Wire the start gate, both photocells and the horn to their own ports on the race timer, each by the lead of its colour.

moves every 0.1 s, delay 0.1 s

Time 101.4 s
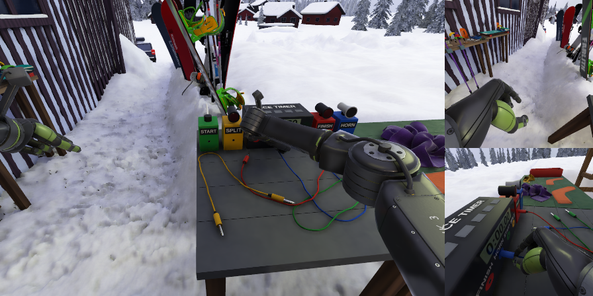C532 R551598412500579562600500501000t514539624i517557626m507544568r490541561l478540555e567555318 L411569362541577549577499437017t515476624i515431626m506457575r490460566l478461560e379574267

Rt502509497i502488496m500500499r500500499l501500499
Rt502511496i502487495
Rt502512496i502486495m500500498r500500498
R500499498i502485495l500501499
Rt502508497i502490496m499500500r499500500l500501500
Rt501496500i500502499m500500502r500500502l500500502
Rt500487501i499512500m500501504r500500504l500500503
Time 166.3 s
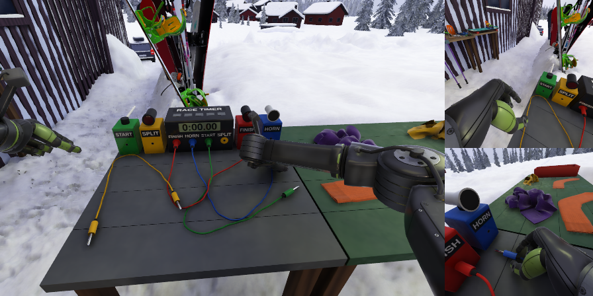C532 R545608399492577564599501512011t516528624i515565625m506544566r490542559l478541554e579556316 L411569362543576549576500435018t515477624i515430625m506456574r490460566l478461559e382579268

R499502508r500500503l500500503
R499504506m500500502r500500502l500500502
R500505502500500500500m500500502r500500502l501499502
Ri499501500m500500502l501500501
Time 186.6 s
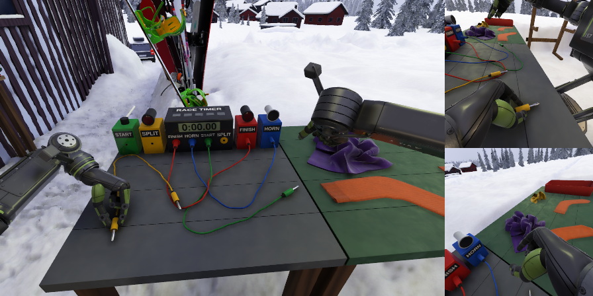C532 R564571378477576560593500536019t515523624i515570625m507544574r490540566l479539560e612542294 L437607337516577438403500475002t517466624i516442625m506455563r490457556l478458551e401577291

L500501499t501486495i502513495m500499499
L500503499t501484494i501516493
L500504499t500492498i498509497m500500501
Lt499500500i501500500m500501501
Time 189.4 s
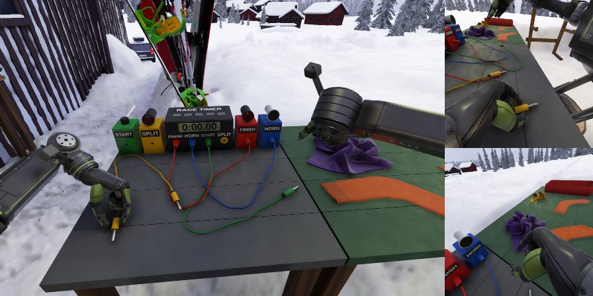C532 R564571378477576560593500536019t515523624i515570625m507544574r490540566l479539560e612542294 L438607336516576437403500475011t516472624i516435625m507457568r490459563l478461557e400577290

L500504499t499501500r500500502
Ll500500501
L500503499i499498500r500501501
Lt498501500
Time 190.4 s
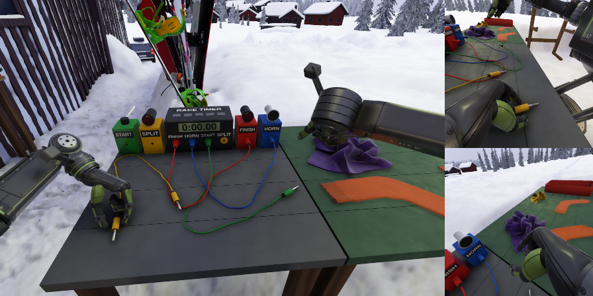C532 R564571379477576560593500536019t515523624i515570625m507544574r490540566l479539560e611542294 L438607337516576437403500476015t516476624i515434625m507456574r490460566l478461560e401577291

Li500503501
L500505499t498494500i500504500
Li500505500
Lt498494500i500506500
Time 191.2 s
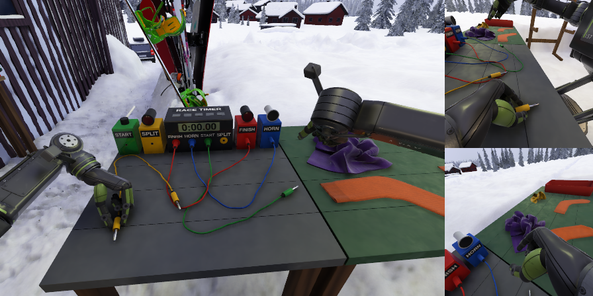C532 R564572379477576560593500536019t515523624i515570625m507544574r490540566l479539560e611542294 L438607337516577438403501475004t517467625i516440627m507456574r490460566l478461560e401577291

Lt501478492i504524490m500500497r500500497l501500497
Lt502470487i505531485
L498503497i505529486m500500497r500500497l501500497
L498499497t502470487i506529486m500500497r500500497l501500497
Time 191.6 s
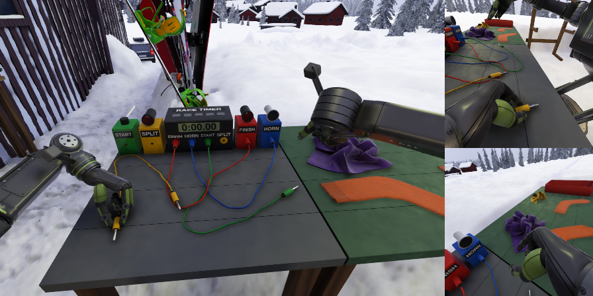C532 R564571379477576560593500536019t515523624i515570625m507544574r490540566l479539560e611542294 L439607337516577438403501475001t516466625i516442626m507456571r490460564l479461557e401577291

L499495498500498501500m500500497r500500497
L499493499500494501500e491496494
L499492500500489501500t502478492i504522491m500500497r500500497l500500498
L499493501500485501500t502486496i503515495m500500497l500500498
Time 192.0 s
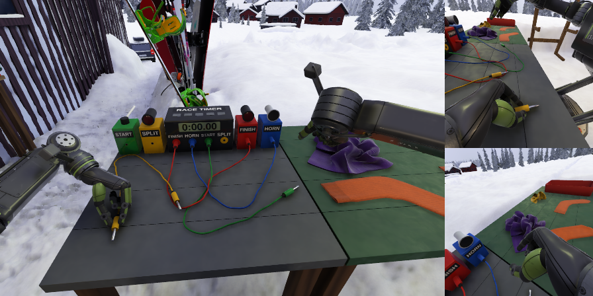C532 R564571378477576560593500536019t515523624i515570625m507544574r490540566l479539560e612542293 L438606337518577438404499472001t515465625i516442626m507456568r491460561l480461554e399576289

L499493503500482501500m500500497r499499497
L498494505500480501500m500500497l500499499
L498494506499480501500t502485495m500499498l500499499
L499494506499481500500
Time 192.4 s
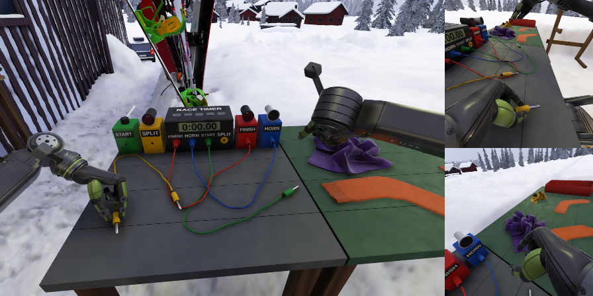C532 R564571378477576560593500536019t515523624i515570625m507544574r490540566l479539560e612542294 L438603339531577444414497448002t515466625i517442626m507456565r490460558l479460552e392577283

L500494507500481500500m500499499r500499499l500499499
L500495508500481501500
L499495509499481501500e489496487
L500495510499481501500t503485495i501515494r500498499l500499499e490494488
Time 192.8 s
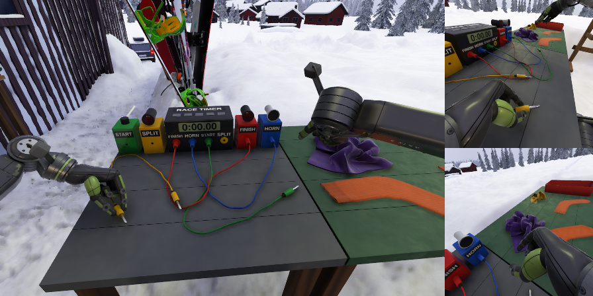C532 R564571378477576560593500536019t515523624i515570625m507544574r490540566l479539560e612542294 L439601343545577454433496426002t515466625i517442626m507455563r490459557l478459551e386577276

L500495511499481501500
L500496512499481501500
L500496512499481500500
L501496513500481500500
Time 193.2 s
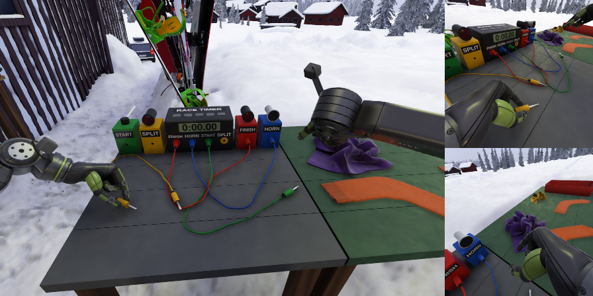C532 R564572378477576560593500536019t515523624i515570625m507544574r490540566l479539560e612542294 L439600348555576467456493410002t516466625i516442626m507455563r490457556l478458550e383576272

L501496513500481500500
L500496514499481500500
L501496514499481500500
L501497514499481500500
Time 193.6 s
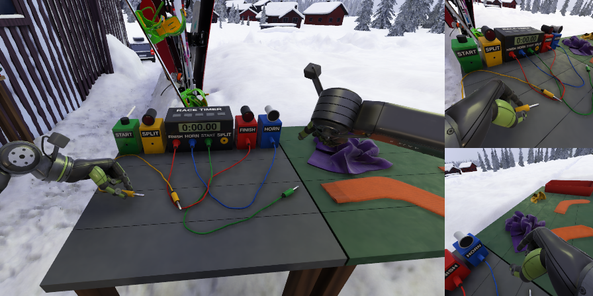C532 R564572378477576560593500536019t515523624i515570625m507544574r490540566l479539560e612542294 L439599355563576483483492402002t516466625i516442626m507455563r490457556l478458550e381574269

L501497515499481500500
L501497515499481500500
L502497515499481500500
L502498515498481500500e504495508
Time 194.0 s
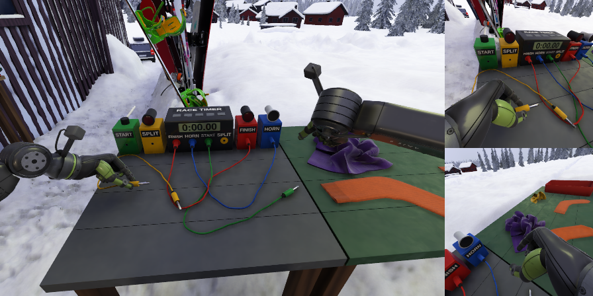C532 R564572378477576560593500536019t515523624i515570625m507544574r490540566l479539560e612542294 L440598363565576500512490401002t516466625i516442626m507455563r490457556l478458550e381573270

L502497515499480500500e505494510
L502498515499480499500e506497510
L501498515499481499500
L501498515499481499500
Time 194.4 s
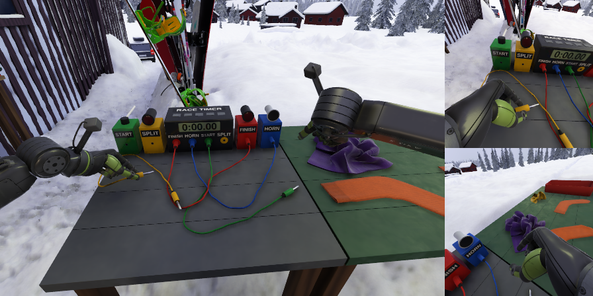C532 R564571378477576560593500536019t515523624i515570625m507544574r490540566l479539560e612542294 L441597370563576517539488409002t516466625i516442626m507455563r490457556l478458550e383571274

L502499515499480499500
L502499514499480499500
L502499514499481499500t502483494i503516494
L502499514499481499500t502485495i503514495
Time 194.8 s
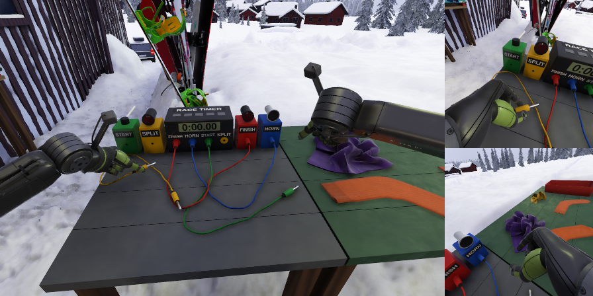C532 R564571378477576560593500536019t515523624i515570625m507544574r490540566l479539560e612542294 L441597377557576532563485424002t517466625i516442626m507455563r490457556l478458550e388571280

L502499513499481499500
L502499512500481499500
L502500511500481499500i501515495e519496518
L502500511500481499500
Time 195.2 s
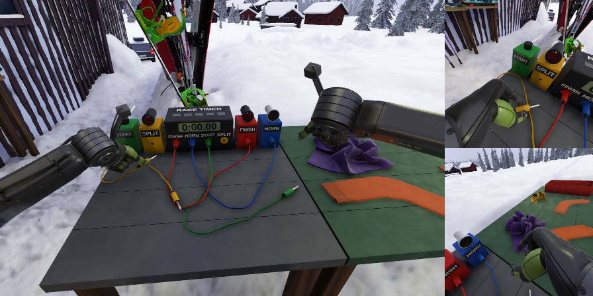C532 R564571378477576560593500536019t515523624i515570625m507544574r490540566l479539560e612542294 L441598384546576546582483445002t517466625i517442626m507455563r490457556l478458550e395572287

L502500510500481499500
L502501510499481499500
L502501509499481498500
L502501508500481498500
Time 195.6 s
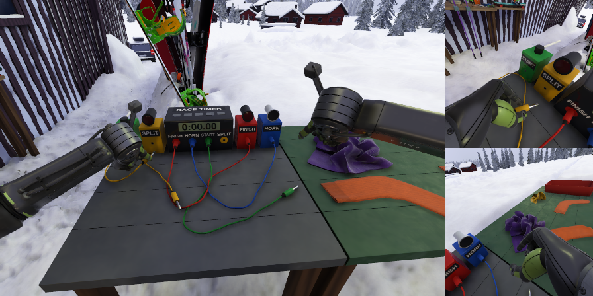C532 R564571378477576560593500536019t515523624i515570625m507544574r490540566l479539560e612542294 L442598390533575557594482470002t517466625i516442626m507455563r490457556l478458550e405570295

L501501506500482499500
L501501504500484499500
L501501503500488499500
L500500502500492500500
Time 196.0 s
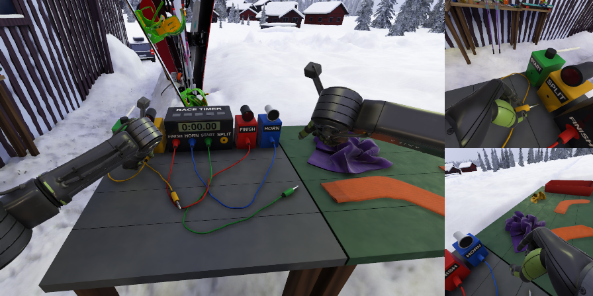C532 R564571378477576560593500536019t515523624i515570625m507544574r490540566l479539560e611542293 L442599393518575563598479496002t517466625i516442626m507455563r490457556l478458550e415570300

L500499501500495500500
L499500500500497500500
L499500500
hold
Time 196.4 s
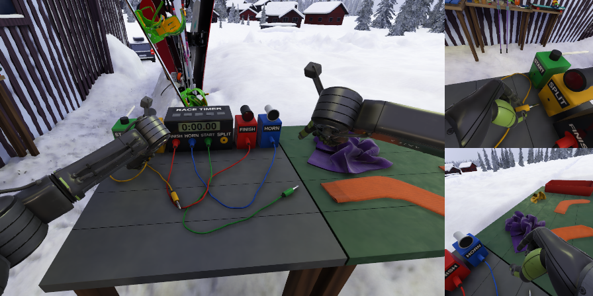C532 R564571378477576560593500536019t515523624i515570625m507544574r490540566l479539560e611542293 L442600394513575565598479505002t517466625i516442626m507455563r490457556l478458550e419570302

hold
L498497504
L497496509
L497495511501500500500
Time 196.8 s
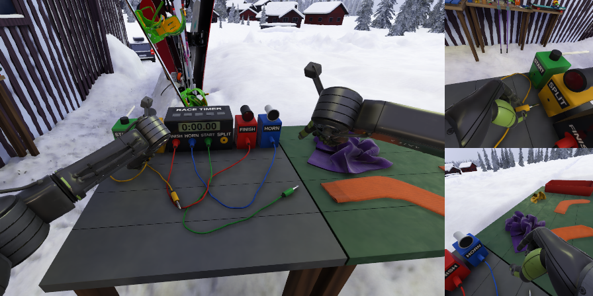C532 R564571378477576560593500536019t515523624i515570625m507544574r490540566l479539560e611542293 L442600395513575565598479505002t517466625i516442626m507455563r490457556l478458550e420570302

L497496510
L498497507
L498498504
hold
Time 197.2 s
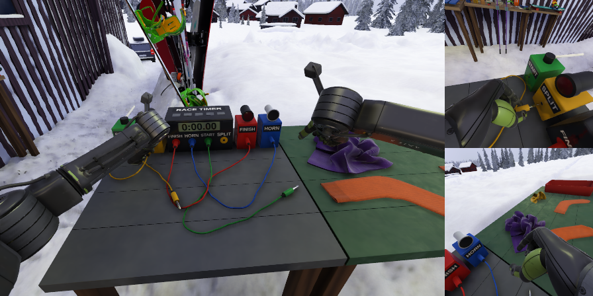C532 R564571378477576560593500536019t515523624i515570625m507544574r490540566l479539560e611542293 L441598400512575565598479505002t517466625i516442626m507455563r490457556l478458550e424568304

L500499500
hold
L499499499
hold
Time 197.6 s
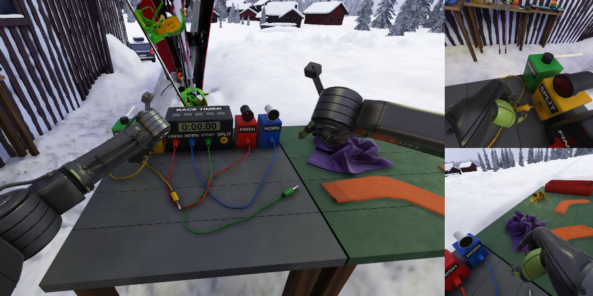C532 R564571378477576560593500536019t515523624i515570625m507544574r490540566l479539560e611542293 L441598400513575565598479505002t517466625i516442626m507455563r490457556l478458550e424568304

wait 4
L498499499
hold
L499499500t501486495i503516494
L499499501499501500500
L499498501
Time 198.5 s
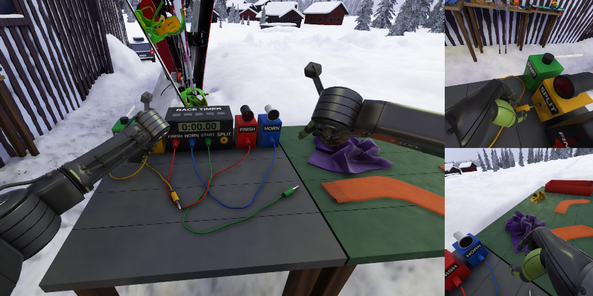C532 R564571378477576560593500536019t515523624i515570625m507544574r490540566l479539560e611542293 L440598400513575565598479505002t517466625i516442626m507455563r490457556l478458550e424568304

L499498501
L500498502
L499499502
L499499502e503496501
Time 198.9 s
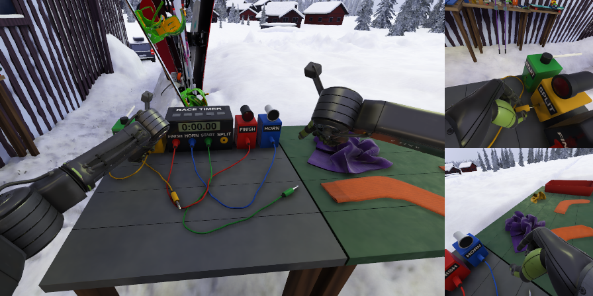C532 R564571378477576560593500536019t515523624i515570625m507544574r490540566l479539560e611542293 L440598402513575564598479504003t517466625i516443626m507455563r490457556l478458550e426567304

L499499502
L499498502
L500499502
L499499502
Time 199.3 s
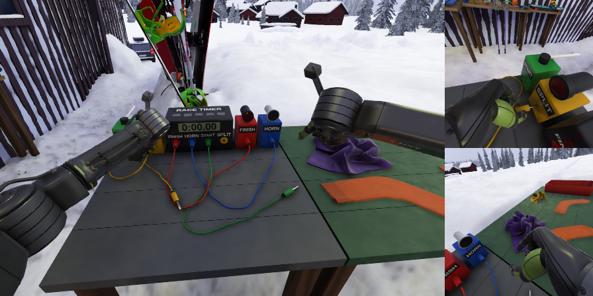C532 R564572378477576560593500536019t515523624i515570625m507544574r490540566l479539560e611542293 L440599403513575564598479504003t517466625i516443626m507455563r490457556l478458550e427567305

L499499502
L499499501
L499499501
hold
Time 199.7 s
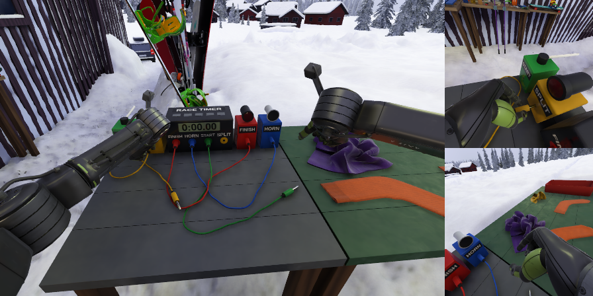C532 R564572378477576560593500536019t515523624i515570625m507544574r490540566l479539560e611542293 L440599404513575564598479504003t517466625i516443626m507455563r490457556l478458550e428566305

L499499499t502482494i503517493
Lt502480493i503519492
hold
hold
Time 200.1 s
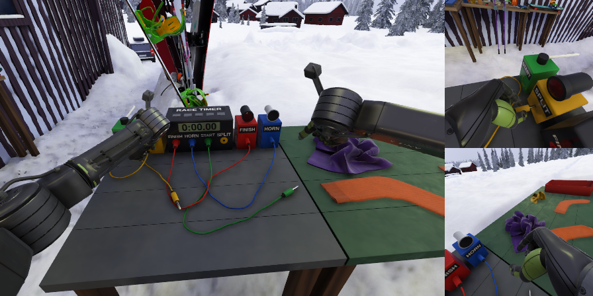C532 R564572378477576560593500536019t515523624i515570625m507544574r490540566l479539560e611542293 L440599404513575564598479504002t516466625i517443626m507455563r490457556l478458550e428566305

hold
hold
L501499500t502485495i502514495
Li502513495
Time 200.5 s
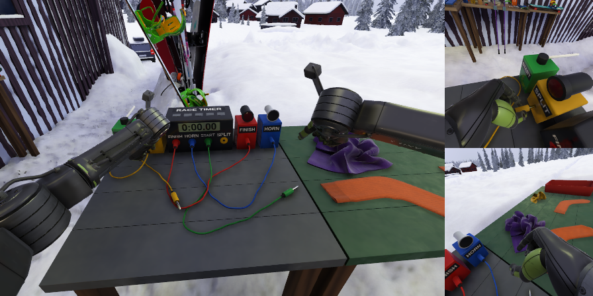C532 R564572378477576560593500536019t515523624i515570625m507544574r490540566l479539560e611542293 L440599404513575564598479504002t516466625i516443626m507455563r490457556l478458550e428566305

L501498500t502484495i502515495
L500498501t502482494i503517493
Lt502480493i503520492
Lt503478492i504523490
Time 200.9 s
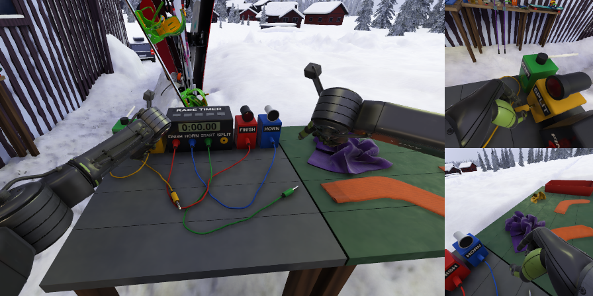C532 R564572378477576560593500536019t515523624i515570625m507544574r490540566l479539560e611542294 L441598405513575564598479505002t517466625i516442626m507455563r490457556l478458550e429566306

L499499501t503475490i505525489
L499499502t503473489i505527488
L500499503
L500499503
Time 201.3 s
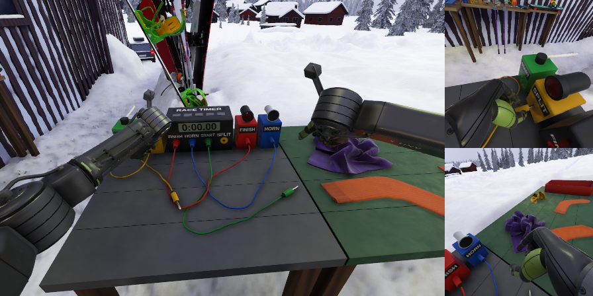C532 R564572378477576560593500536019t515523624i515570625m507544574r490540566l479539560e611542294 L441598405513575564598479504002t517466624i516443626m507455563r490457556l478458550e430566306

hold
L500499502
hold
hold
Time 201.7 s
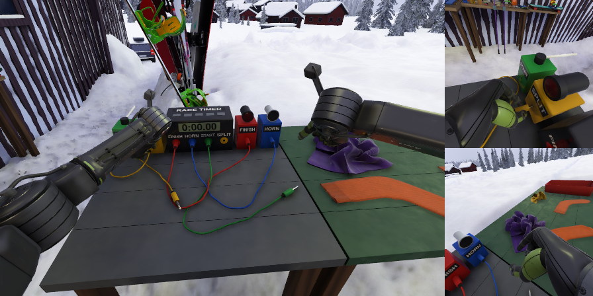C532 R564571378477576560593500536019t515523624i515570625m507544574r490540566l479539560e611542294 L440598406513576564598479505002t516465624i516443626m507455563r490457556l478458550e431565306

L500499500t502480493i503521491
Lt501493498i501507498
Lt499501500i497499500
L501499499t500503500i492495500
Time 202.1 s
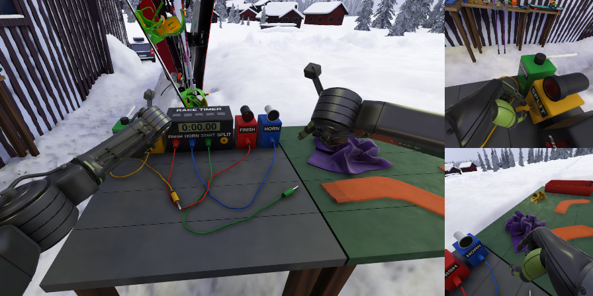C532 R564572378477576560593500536019t515523624i515570625m507544574r490540566l479539560e611542294 L440598406513575565598479505001t516466625i522443626m507455563r490457556l478458550e431565306

L500501497t500506500i497495500
L500501494t500508500i498492499m500501505r500502504l500502504
L500500486t499504500i497493499m500501506r500501504l500501503
L500500480t499493500i499507499m499501511r500502509l501502508
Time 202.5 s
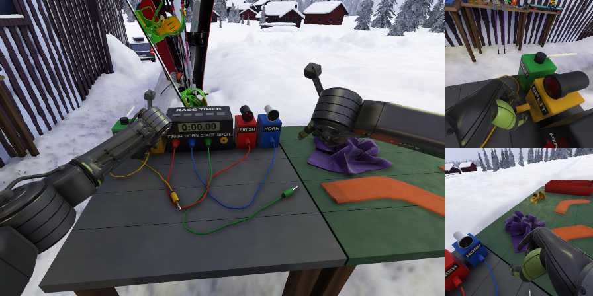C532 R564572378477576560593500536019t515523624i515570625m507544574r490540566l479539560e611542293 L441599405513575564598479504011t516472625i516436626m507456565r490458558l478459552e430566306

L499501485t499493500i500506500r500501507
Lt500493500i501507500l501501505
Lt500494500i501506500m500500501
Li501506500
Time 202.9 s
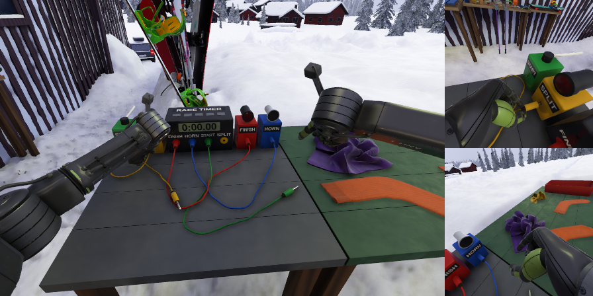C532 R564571378477576560593500536019t515523624i515570625m507544574r490540566l479539560e612542293 L441599400513575564598479504001t515465625i516441626m506456575r490460566l479461559e424568304

Lt500495500i501507500
Lt501496498i501506498
L499499501t501485495i502516494m500500497r500500498l500500498
L499499502t502477491i504523490r500500497
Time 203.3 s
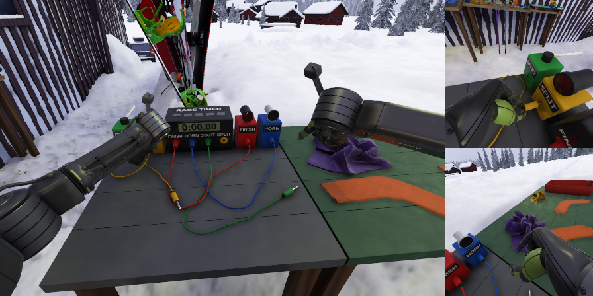C532 R564572378477576560593500536019t515523624i515570625m507544574r490540566l479539560e612542293 L441599400513575564598479504000t515463625i516445626m506457574r490460566l479461559e424568304

L500498504t503475491i505524490m500500497l501500497
L499498506m500500497r500500497
L499499507m500500497r500500497l501499497
L499499509m500500497
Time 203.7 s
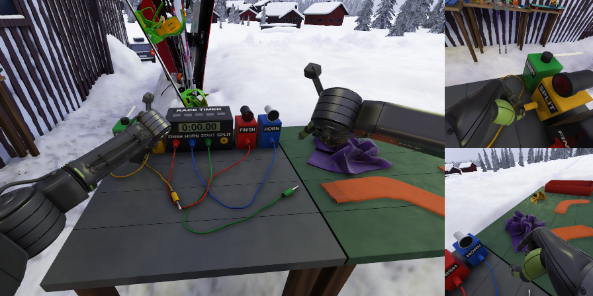C532 R564571379477576560593500536019t515523624i515570625m507544574r490540566l479539560e611542294 L441599402513576564598479505000t513462625i516445626m506456570r490460562l479461556e426568305

L499499510t504476490i505525489m500500497r500500497l500500498
L499499509m500500497l500500498
L499499509m500500497r500499497l500500498
L499500509
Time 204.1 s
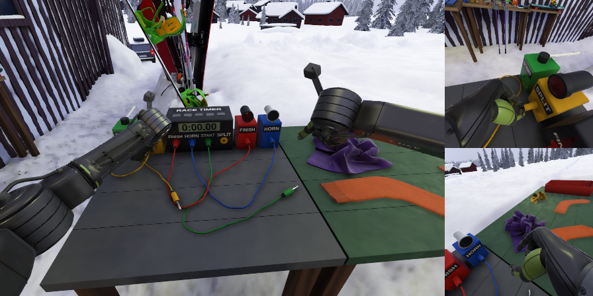C532 R564572379477576560593500536019t515523624i515570625m507544574r490540566l479539560e611542294 L441599404513576564598479505000t513462625i516445626m506456566r491460559l479460553e429567306

Lm500499498l500499498
L499500507m500499498r499499498
L499500503
L500500498
